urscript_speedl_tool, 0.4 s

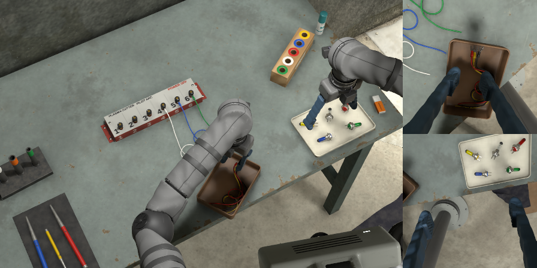R 337 1390 825, 0 100 0, 89 0 45, 124. L 81 1533 755, 2 100 3, 87 0 -50, 33. Camera 1624, 0 88 48, 100 0 0

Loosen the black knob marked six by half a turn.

speedl(in_tool([0.000, 0.000, 0.000, 0.00, 0.00, 0.00]), a=5) # right
rq_move(0) # right
speedl(in_tool([-0.034, -0.018, -0.056, 0.00, 0.00, 0.00]), a=5) # left
rq_move(105) # left
